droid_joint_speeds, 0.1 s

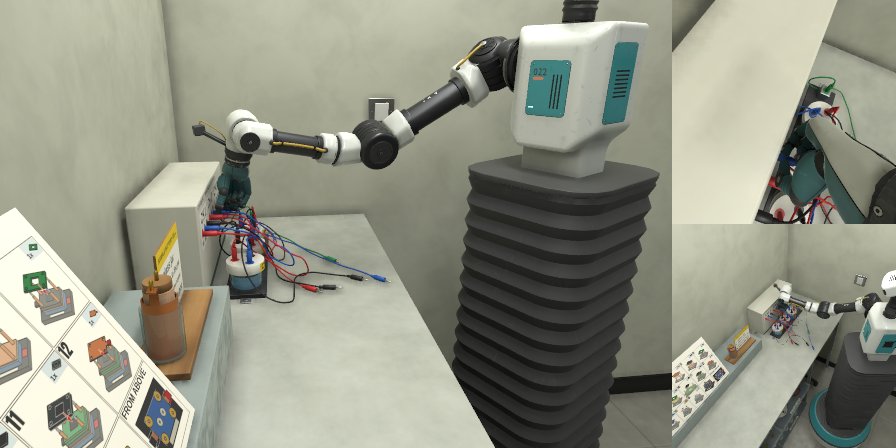R joints 47 25 52 6 -91 116, 584 -503 148, 51 25 -82, -46 -72 -51, 0, tips 16 37 106, 18 56 109, 7 45 62, -10 44 56, -22 42 51. Torso joints 452. Base. Camera 1017 563 512, -56 -76 -33, -80 59 0

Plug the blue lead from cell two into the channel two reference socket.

[0.12, -0.03, -0.17, -0.05, 0.06, -0.02, 1.00, 0.000, 0.000, 0.000, 0.000, 0.000, 0.000, 0.000, 0.000, 0.000, 0.000, 0.000, 0.000, 0.000, 0.000, 0.000, 0.000, 0.000, 0.000, 0.00]
